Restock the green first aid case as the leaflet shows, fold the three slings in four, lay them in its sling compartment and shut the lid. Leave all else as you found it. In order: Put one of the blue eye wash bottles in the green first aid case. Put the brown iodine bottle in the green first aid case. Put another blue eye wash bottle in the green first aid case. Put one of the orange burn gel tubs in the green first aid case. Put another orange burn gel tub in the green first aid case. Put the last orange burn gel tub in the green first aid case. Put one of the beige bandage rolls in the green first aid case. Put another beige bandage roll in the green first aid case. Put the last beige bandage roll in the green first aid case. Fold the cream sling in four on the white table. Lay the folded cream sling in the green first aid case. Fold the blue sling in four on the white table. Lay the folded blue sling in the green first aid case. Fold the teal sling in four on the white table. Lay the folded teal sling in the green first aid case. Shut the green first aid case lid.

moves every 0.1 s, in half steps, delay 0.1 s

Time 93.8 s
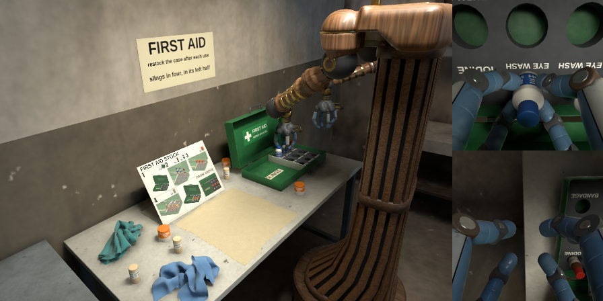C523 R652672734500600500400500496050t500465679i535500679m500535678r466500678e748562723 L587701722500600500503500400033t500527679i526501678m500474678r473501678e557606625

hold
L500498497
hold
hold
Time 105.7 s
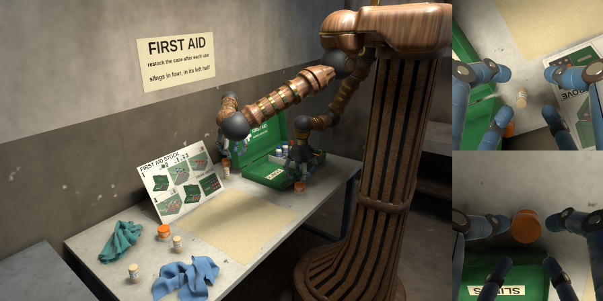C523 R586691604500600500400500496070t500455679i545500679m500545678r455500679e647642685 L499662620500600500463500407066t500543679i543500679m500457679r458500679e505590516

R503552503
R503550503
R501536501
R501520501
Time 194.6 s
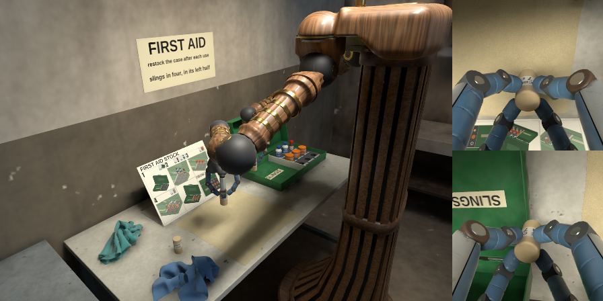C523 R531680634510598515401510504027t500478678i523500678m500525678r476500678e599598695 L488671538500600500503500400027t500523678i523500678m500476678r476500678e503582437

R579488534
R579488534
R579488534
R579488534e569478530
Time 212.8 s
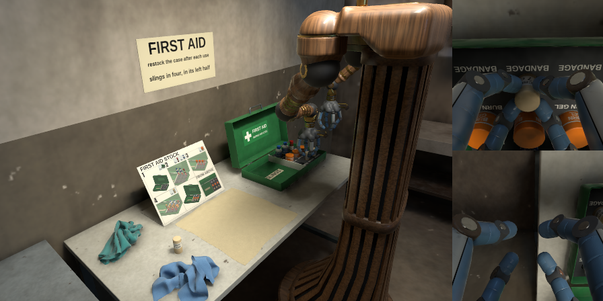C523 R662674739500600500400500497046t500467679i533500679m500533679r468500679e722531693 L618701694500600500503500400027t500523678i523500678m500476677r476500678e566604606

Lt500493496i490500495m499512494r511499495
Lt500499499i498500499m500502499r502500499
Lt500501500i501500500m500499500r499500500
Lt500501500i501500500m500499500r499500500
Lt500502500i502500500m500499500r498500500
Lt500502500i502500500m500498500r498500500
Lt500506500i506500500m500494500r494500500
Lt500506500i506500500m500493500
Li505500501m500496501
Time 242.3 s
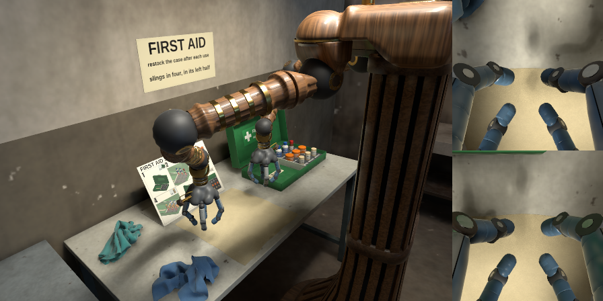C523 R538689592500600500505500400055t500463679i537500679m500537679r463500679e586568669 L468689512500600500400500495055t500537679i537500679m500462679r463500679e467560426

R503512503 L501512499
R503524506500498500500 L503524500500498500500
R503534509 L501534501
R503544511499498501500 L501544504500498500500
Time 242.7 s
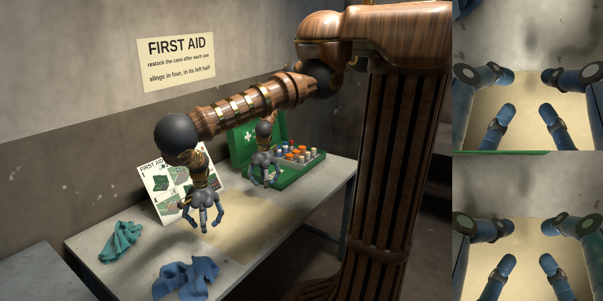C523 R538693593501600500506500400055t500463679i537500679m500537679r463500679e586569669 L467694512500600500400500494055t500537679i537500679m500462679r463500679e468563426

R503550514500496503500 L501548504500496500500
R501552513 L501550501
R501552510500498500500 L500550500500498503500
R503548506500498500500 L501546501
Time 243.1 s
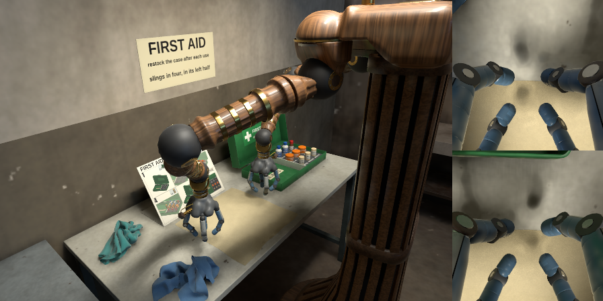C523 R538705596500600500508500400055t500463679i537500679m500537679r463500679e588576667 L467705513501600500400501492055t500537679i537500679m500462679r463500679e468571429

R503540503e494522489 L504538501
R503526503 L503526500
R503516500 L503514500
L503504500
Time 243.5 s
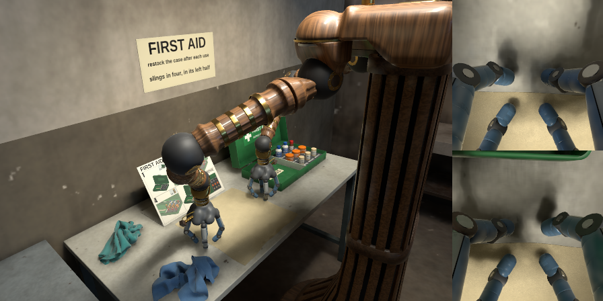C523 R538713597500600500509500400055t500463679i537500679m500537679r463500679e587581665 L467713513500600500400500492055t500537679i537500679m500462679r463500679e470577431

hold
R503498500
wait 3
R503500500 L503500500
R503502500
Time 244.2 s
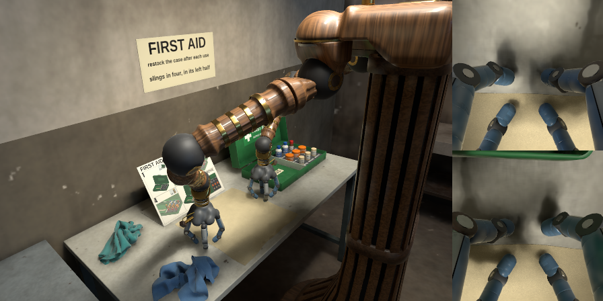C523 R538713597500600500509500400055t500463679i537500679m500537679r463500679e587581665 L467713513500600500400500492055t500537679i537500679m500462679r463500679e470578431

R503504500 L503500500
hold
R501502501 L503500500
hold
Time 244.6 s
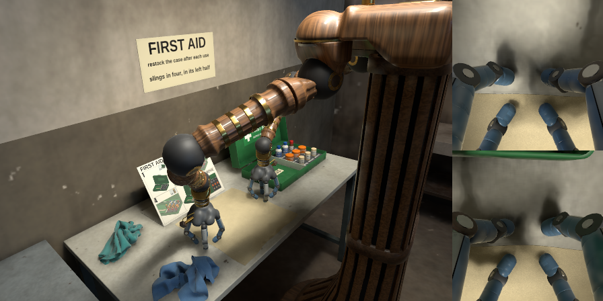C523 R538714596500600500509500400054t500463679i537500679m500537679r463500679e587582665 L467714513500600500400500492055t500537679i537500679m500462679r463500679e470578431

R503502500 L501500501
Rm500501500 L501500501
L503500500
R503504500r499500501 L503500500
L503500500r499500500
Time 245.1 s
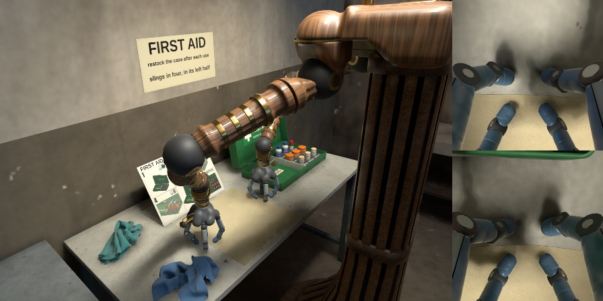C523 R538714596500600500509500400054t500463679i537500679m500537678r463500678e587582665 L467714513500600500400500492055t500537679i537500679m500462678r463500679e470578431

Rr499499501
Rm499501501
Lm500500501
Rm499502501
Rt500505500i495500500m499496500r504500500 Lt500496500i495500500m500504500r504500500
R501502499 L503500503m500505500
Rm500496500 L504500504t500496500i495500500m500505500r504500500
R500504497t500505500i495500500m500496500r504500500 L504500504t500496500i495500500m500505500r504500500
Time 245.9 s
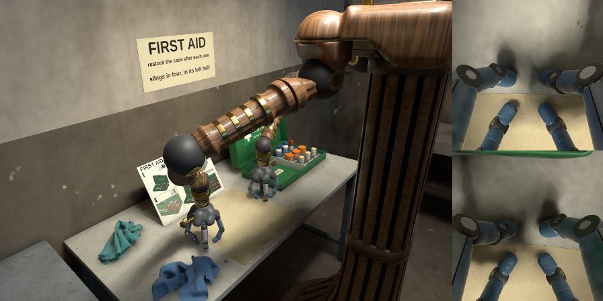C523 R537714596500600500509500400047t500467679i533500679m500534678r466500678e587582665 L467714513500600500400500492048t500534679i533500679m500466679r466500679e470579431

R500504497i495500500m500496500r504500500 L506500503t500496500i495500500m500505500r504500500
R500502497t500504500 L506500503t500496500i495500500m500505500r504500500
R500504497t500505500i495500500m500496500r504500500 L506500503t500496500i494500500m500505500r504500500
R500504497i495500500m500496500r504500500 L504500504t500496500i495500500m500505500r504500500
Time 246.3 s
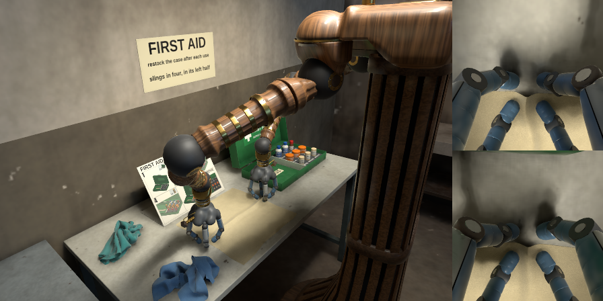C523 R537714595500600500509500400038t500472679i529500679m500530678r470500678e586583664 L468714514500600500400500492038t500529679i528500679m500471679r470500679e470579432

R500502497t500504500i495500500 L504500504t500496500i494500500m500505500r504500500
R500504497t500504500i495500500m500496500r504501500 L504500504t500496500i494500499m500505500r504500500
R500504497t500504500i495500500m500496500 L506500503t500496500i494500499m500505500r504500500
R500504497t500504500i495500500r503501501 L506500503t500496500i495500500m500505500r504500500
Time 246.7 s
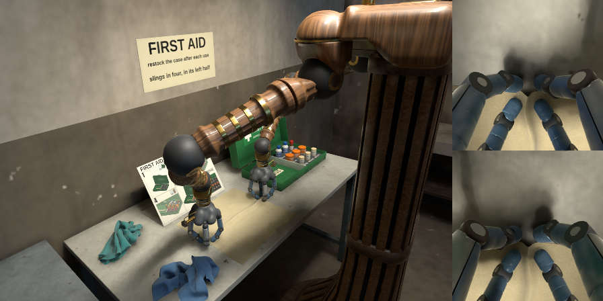C523 R536714595500600500509500400029t500477679i523500679m500525678r475500678e586583664 L468714515500600500400500492028t500524679i521500679m500477679r475500679e470579432

R500504497t500504500i495500500m500496501r503500501 L506500503t500496500i496500500m500505500r504500500
R499504496t500504500i495500500m500496501r504500501 L506500506t500496500i496500500m500505500r504500500
Rt500504500i495500500m500496500r504500500 L506500506t500496500i495500500m500505500r504500500
R500504497t500504500i495500500m499496500r504501500 L506500506t500496500i495500500m500505500r504500500
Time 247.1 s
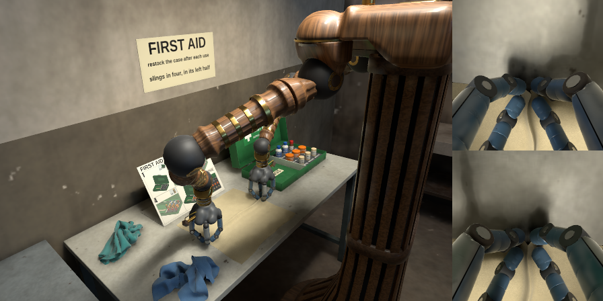C523 R535714594500600500509500400018t500482679i517500679m501520678r480499678e585583663 L469714515500600500400500492017t500519679i516500679m500483679r479500679e470580433

R500504497t500504500i495500500m499496500r504501500 L507500504t500496500i495500500m500505500r504500500
R500504497t500504500i495500500m499496500r504501500 L507500504t500496500i494500500m500505500r504500500
R500504497t500505500i495500500m500496500r504501500 L507502504t500495500i494499499m500505500r505500500
R499504496t500505500i495500500m500496501r504500501 L506502506t500495500i493499500m500506500r505499500
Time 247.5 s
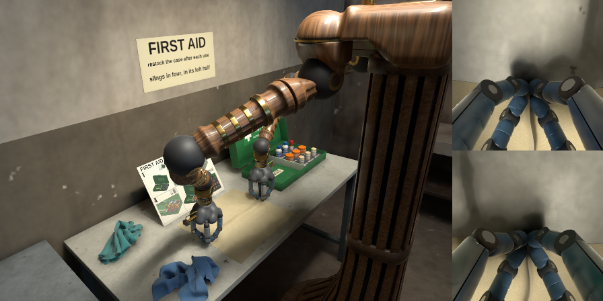C523 R535714593500600500509500400010t500486679i512500679m500516678r484500678e584583663 L470714516500600500400500492009t500515679i512501680m500487679r483501679e469580433

Rt500505500i494500500m500496500r504500500 L506504506t500494499i491498500m500504499r507499499
Rt500506499i493501501m500495500r505500500 Lt500493499i490498499m499501499r508499499
Rt500502499m500494500r506500500 L506504506t500493499r508500498
R500506497i498500498m500493499r507500499 Lt500492498
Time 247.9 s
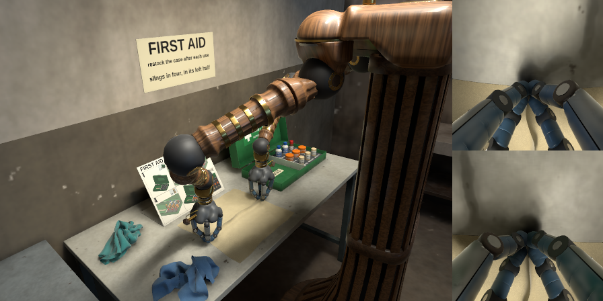C523 R535714593500600500509500400005t500488681i509500682m500514680r486500680e584583662 L470713516500600499400500492005t500512681i508501683m501487681r485500681e469580434

Rm499490500 L506506503t500490499r503500498
R503508497m499489499r504501498 Lt500488496i488500494m500511494r511500494
Rt500509496i487501495m498489494r512502494 Lt500481488i473500485m500525486r525500486
Rt500518490i472503486m498478483r525503485 Lt500474481i460502474m500536476r536499476
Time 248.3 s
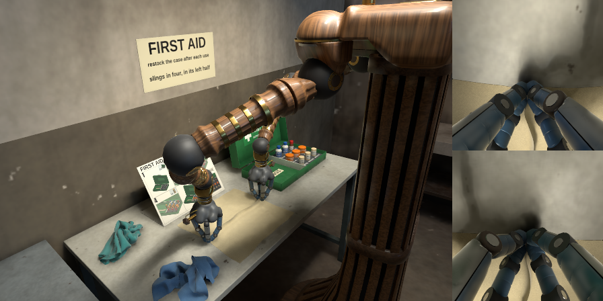C523 R534713593500600500509500400002t500486681i512497682m502509683r487497682e584583662 L469713516499600499400499492003t500509683i508498683m500487680r488501680e469580434

Rt500527483i460503475m498467472r537503474 Lt500472479i456502470m499537473r537499473
Rt500527482i458502471m498463470r538503472 Lm500537473
Rm498463471r537502472 Lt500472481
hold
R503504497 L504500501
R504500499 L504496501
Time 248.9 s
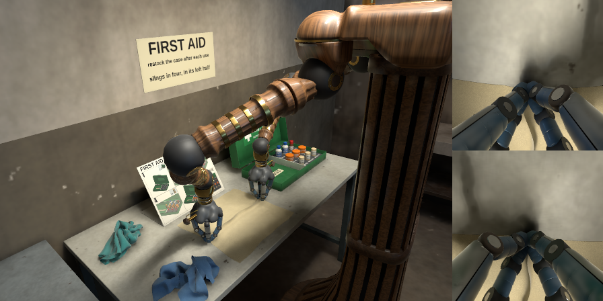C523 R534713593500600500509500400001t500490680i509499683m502510681r489499680e584583662 L470713516500600500400499492001t500509681i508499683m499489680r489501680e469580434

R503492500 L504488501
R503482500 L504480501
R503476500i458501471 L503474500
R504474501 L504472499
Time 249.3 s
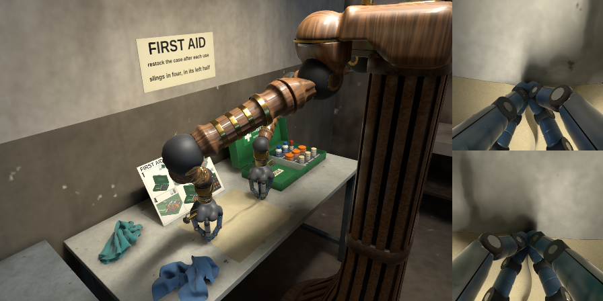C523 R534712593500600500509500400001t500490680i509499683m502510681r489499680e584582663 L470712516500600500400500492001t500509681i508499683m500489680r489501680e469578433

R504472501 L501472499
R503472500 L501472499501500499500
R503474500i458501470 L501472499
R504474501501500501500 L501474499
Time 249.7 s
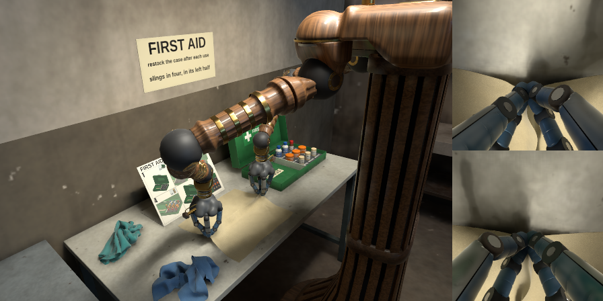C523 R535705593500600500509500400001t500490680i509499683m502510681r489499680e585578665 L470705516500600501400500492001t500509681i508499683m500489680r489501680e469574431

R503476500 L503476500
R503482500 L501480501
R503488500 L501486501
R503492500 L503492500
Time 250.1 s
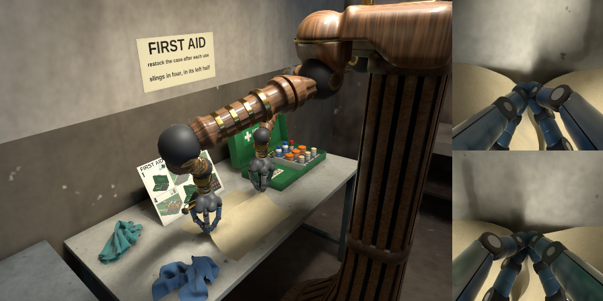C523 R535700593499600500508500400001t500490680i509499683m502510681r489499680e585575666 L470700516500600501400500491001t500509681i508499683m500489680r489501680e468571429

L503496500
hold
hold
hold
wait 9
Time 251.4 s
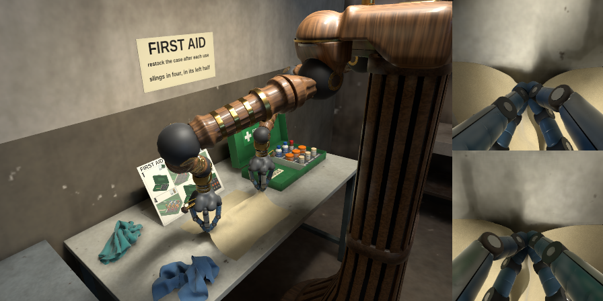C523 R535699593500600500509500400001t500490680i509499683m502510681r489499680e585575666 L470699516501600501400501492001t500509681i508499683m500489680r489501680e468570429

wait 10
R501498501
R501496501 L503494500
R503492500 L503490500
R503484500 L501484501
R503476503 L500476503
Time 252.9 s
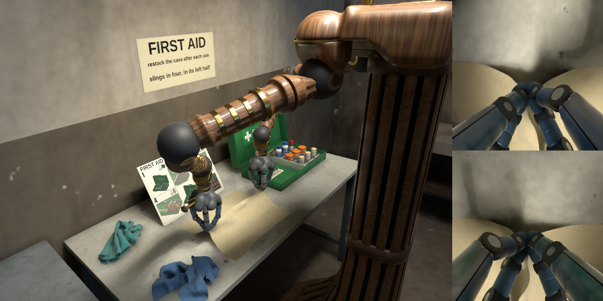C523 R535698593499600500509500400001t500490680i509499683m502510681r489499680e585574667 L470698516501600501400501492001t500509681i508499683m500489680r489501680e468570429

R501468504e493472504 L499468501
R499462504e494470506 L499460501
R499456504e499470507 L497456503
R501454504 L497454503
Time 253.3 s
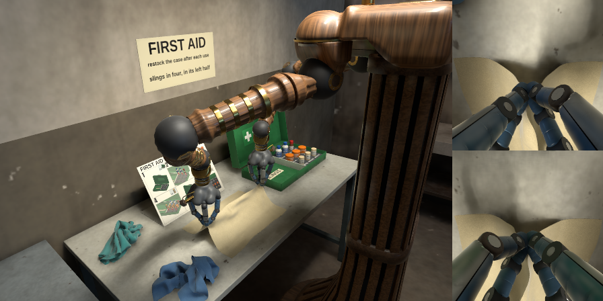C523 R534692594499600500509500400001t500490680i509499683m502510681r489499680e585569668 L469692516500600501400500492001t500509681i508499683m500489680r489501680e467565428

R499452507 L497450503
R497454506 L499452504
R494454508 L493454507
R491456511 L489456511
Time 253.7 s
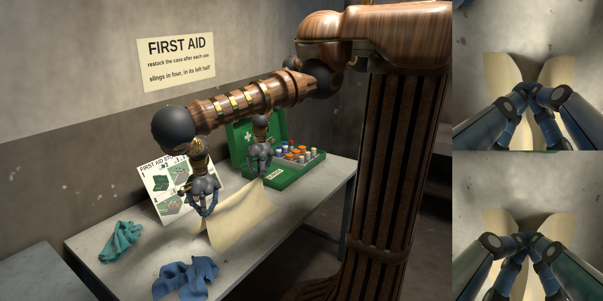C523 R533681595499600500509500400001t500490680i509499683m502510681r489499680e586562670 L468680517500600501400500492001t500509681i508499683m500489680r489501680e466558427

R487458515 L484456515
R483460517 L483458517
R480462520 L481462518
R479464521e496466501 L479464521
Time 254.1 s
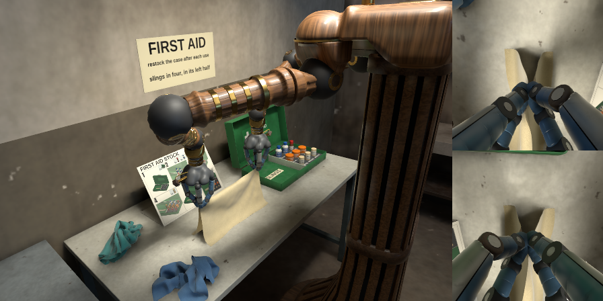C523 R529671599499600500509500400001t500490680i509499683m502510681r489499680e587555672 L463671520500600501400500492001t500509681i508499683m500489680r489501680e465552428

R480466522 L477464522
R479466521 L479464521
R480466520 L480466520e490476521
R483470520 L483470517e491480520
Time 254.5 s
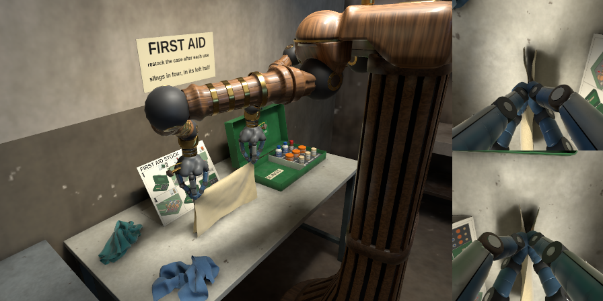C523 R524665603499600500509500400001t500490680i509499683m502510681r489499680e587548673 L459664525501600501400501492001t500509681i508499683m500489680r489501680e464547431

R487476515 L487474515
R491480511 L491480511
R494486508 L493486507
R497492506 L496490504
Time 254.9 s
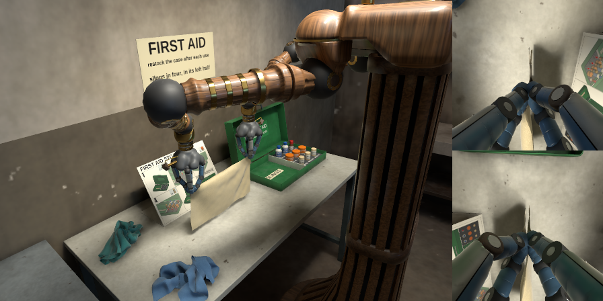C523 R520659606499600500509500400001t500490680i509499683m502510681r489499680e587544673 L455659528501600501400501492001t500509681i508499683m500489680r489501680e462543433

hold
R503498500
R503498500
hold
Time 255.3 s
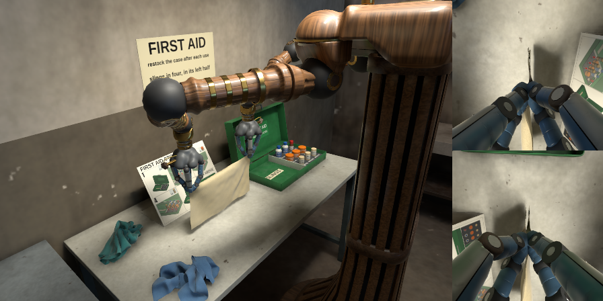C523 R520658607500600500509500400001t500490680i509499683m502510681r489499680e587543673 L454658528501600501400501492001t500509681i508499683m500489680r489501680e462543434

hold
hold
hold
hold
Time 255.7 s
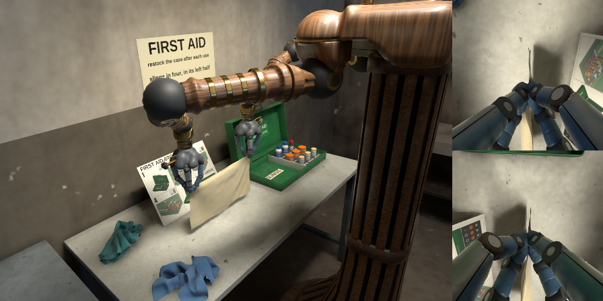C523 R520658607500600500509500400001t500490680i509499683m502510681r489499680e587543673 L454658528501600501400501492001t500509681i508499683m500489680r489501680e462543434

hold
hold
hold
hold
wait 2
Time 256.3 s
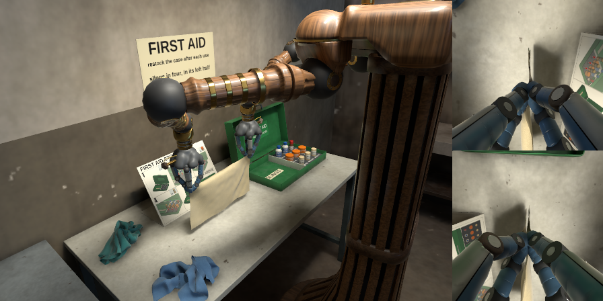C523 R520658607500600500509500400001t500490680i509499683m502510681r489499680e587543673 L454658528501600501400501492001t500509681i508499683m500489680r489501680e462543434

hold
hold
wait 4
R504502499 L504500499
R506504497 L507504499
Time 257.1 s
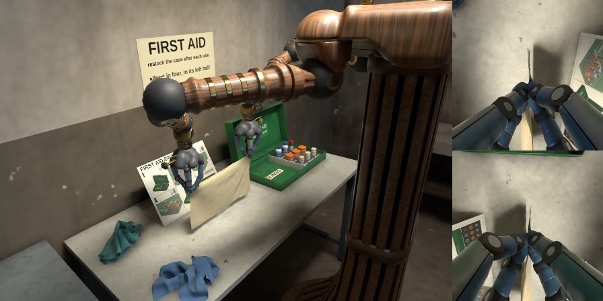C523 R520658607500600500509500400001t500490680i509499683m502510681r489499680e587543673 L454658528501600501400501492001t500509681i508499683m500489680r489501680e462543434

R509510497 L509508497
R511514494501500501500 L509514494501500501500
R514520492503500503500 L513520490503500503500
R516526490503500503500 L517524489
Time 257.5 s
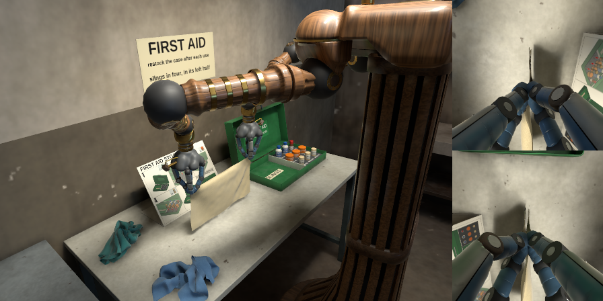C523 R521661606499600501509501400001t500490680i509499683m502510681r489499680e587545673 L455660528500600501400500492001t500509681i508499683m500489680r489501680e463545433

R518528487503500503500 L520528486501500504500
R520530483501500504500 L521528485503500506500
R524528482501500504500e494522494 L523526483
R527526482504500504500e490518493 L524524482503500503500
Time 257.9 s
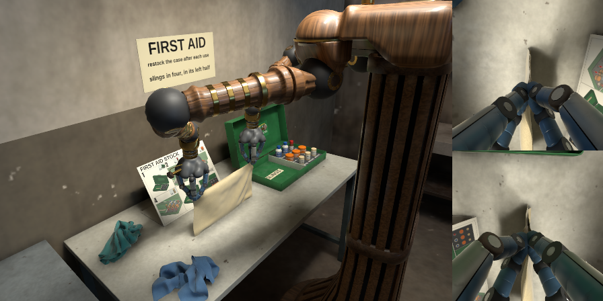C523 R524667603497600502509503400001t500490680i509499683m502510681r489499680e587550672 L458667525498600503400498491001t500509681i508499683m500489680r489501680e464549430

R527524479504500504500 L528524480504500504500
R527524479503500503500 L527524479e509516483
R527524479503500503500 L527522479503500503500e509514486
R527524479503500503500 L527522479504500504500
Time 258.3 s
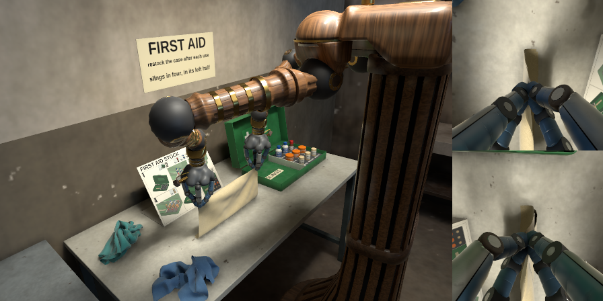C523 R529673599494600505508506400001t500490680i509499683m502510681r489499680e586555671 L464673520495600505400496491001t500509681i508499683m500489680r489501680e467553425

R527524479503500503500 L527524479
R527524479501500504500 L527524479503500503500
R527524479503500506500 L528524480503500503500
R528524480504500504500 L527522479503500506500
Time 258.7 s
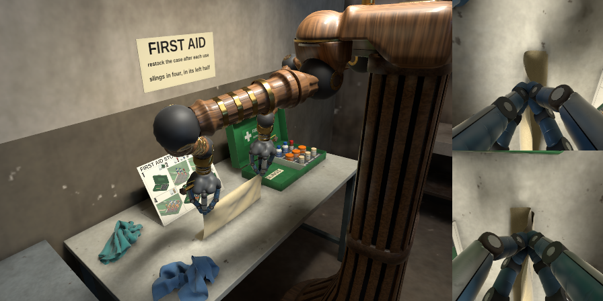C523 R535679594492599507508507401001t500490680i509499683m502510681r489499680e585561670 L469678516493599507401494491001t500509681i508499683m500489680r489501680e470557420

R527524479503500503500 L527522479
R526522480503500503500 L527522479503500503500
R526524480503500503500 L526524480503500503500
R527524479504500504500 L526524480503498503500
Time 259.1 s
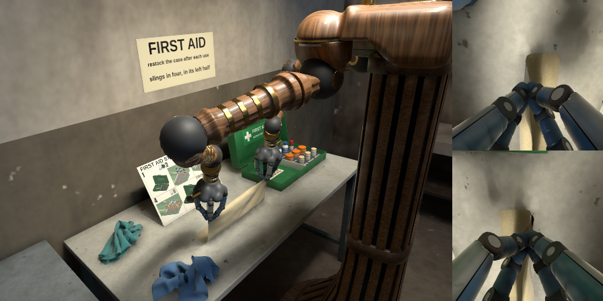C523 R540684590489599509508510401001t500490680i509499683m502510681r489499680e585568668 L474684511490599509401491491001t500509681i508499683m500489680r489501680e474562415

R527524479 L527524479503500503500
R527524479503500503500 L527522479503500506500
R527524479503500503500 L527522479
R527524479501500504500 L527524479503500503500r537499473
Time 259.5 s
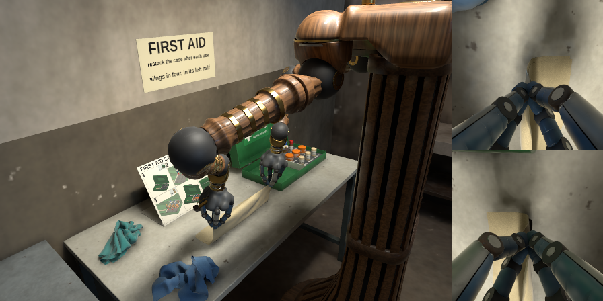C523 R545690585487598511508512401001t500490680i509499683m502510681r489499680e584575666 L479689507487599512401489491001t500509681i508499683m500489680r489501680e479567409

R528524480501500504500 L526524480503500503500
R527524482503500503500e493528484 L527524482503500503500
R527524479503500503500e490528482 L527524479503500503500
R524524479503500503500 L526522478501500504500
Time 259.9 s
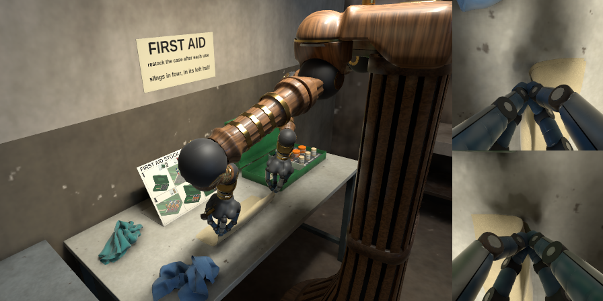C523 R551695581484598513507514401001t500490680i509499683m502510681r489499680e584582663 L485695502486598514401487490001t500509681i508499683m500489680r489501680e485573404

R527524479503500503500 L527522479501500504500
R527524482503500503500 L528524480503500503500
R528526480503500503500 L526524480503500503500e534524478
R526526480503500503500 L524524479e558540465
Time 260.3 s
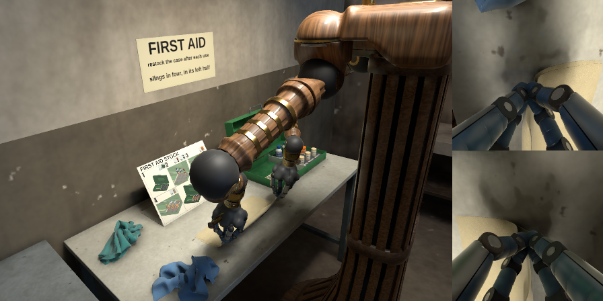C523 R556701576482597515507516402000t500490680i509499683m502510681r489499680e584590659 L490701498483597515402485490001t500509681i508499683m500489680r489501680e491577399

R524524479 L527524479501500501500e592562451
R524522479501500501500 L526524480e625580447
R524522482501500501500 L523520483501500501500e640582454
R523520486 L517516486e625568473
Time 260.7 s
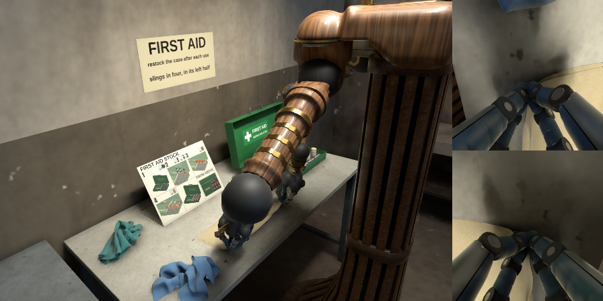C523 R561706572481597516507518402000t500490680i509499683m502510681r489499680e584597655 L495706494482597516402484490001t500509681i508499683m500489680r489501680e512590390

R518518487 L510510493e574542489
R513514490500500503500 L504504499
R509508494
R504502499
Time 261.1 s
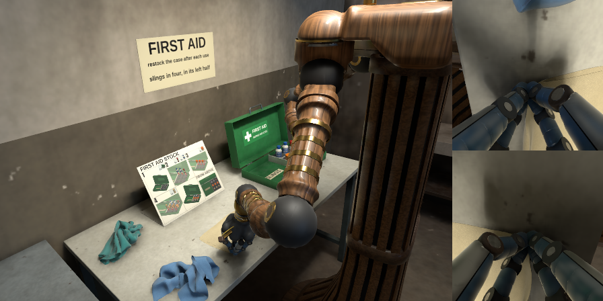C523 R565711569480597517506518402001t500490680i509499683m502510681r489499680e585601652 L498709491482597517402484490001t500509681i508499683m500489680r489501680e529600386

hold
hold
hold
hold
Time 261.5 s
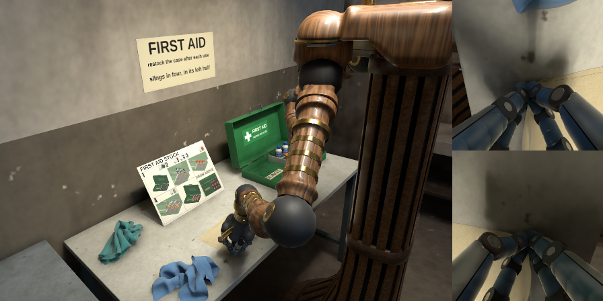C523 R565711568480596517506518402001t500490680i509499683m502510681r489499680e585602652 L498709491482597517402484490001t500509681i508499683m500489680r489501680e529600386

hold
hold
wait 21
R503498500t500520486i465501477m498468476r531501477 L503496500t500478485i463501476m500531477r532499477
R503496500t500501494i488501488m498493491r505501493 Lt500497494i488501490m500509490r509499490
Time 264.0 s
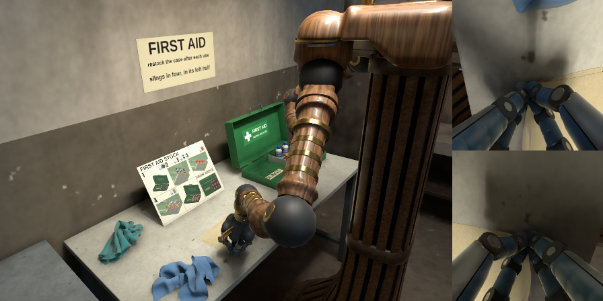C523 R565711568480596517506518402001t500490680i509499683m502510681r489499680e585602652 L498709491482597517402484490001t500509681i508499683m500489680r489501680e529600386

R503496500t500482500i519501497m498519497r478501501 L503496500t500521498i522501499m500482498r481499498
R503496500t500472500i529501497m498528499r473501499 L501494501t500529499i531501496m500476501r471498500e487494501
R503496500t500473504i528501500m499529501r473501501 L501494501t500523501i533501497m500474501r470498501e484490501
R501496501t500485500i520500500m500518501 L503496500t500514500i521500498m500482501r482499501e487492501
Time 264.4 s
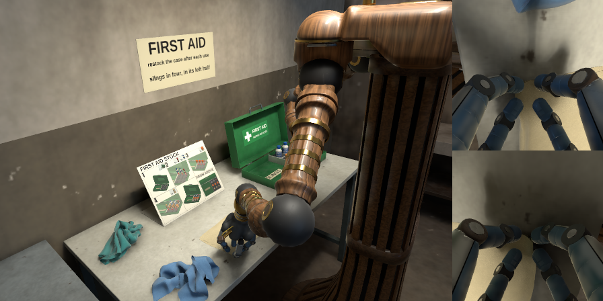C523 R565710568480596517506518402040t500469679i526500679m500529678r471500679e585602652 L498708492482597517402483490039t500532679i526500679m500472678r471500678e528599386

R503496500m500507500r493500500 L503496500i508500500m500491500r494500501
R503496500t500499499m500501500r498500500 L503494500
hold
Lr501500500
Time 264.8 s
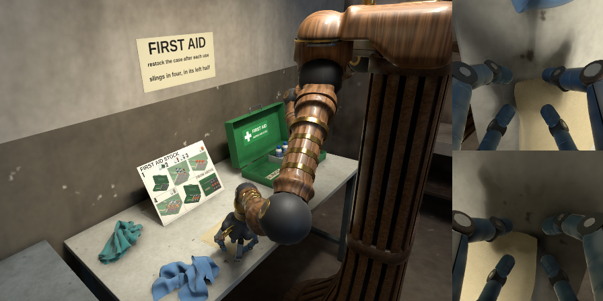C523 R565710569480596517506519402060t500460679i540500679m500540679r460500679e585601652 L498708491482597517402483490060t500540679i540500679m500460679r459500679e527597386

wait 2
R503494500 L503492500e487492501
R503484500 L503484500e476482501
R501472501 L501474501e460468503
R500464503499498499500 L503464503500498500500e448458504
